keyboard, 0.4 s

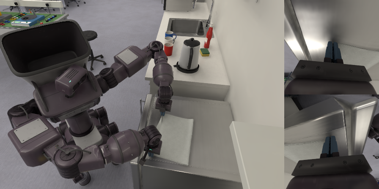R 31 833 448, 1 100 4, -96 0 29, 2. L 116 834 725, 0 100 2, 96 0 -29, 2. Camera 1706, -2 68 73, 100 2 0

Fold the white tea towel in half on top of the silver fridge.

R> z34 L> z34
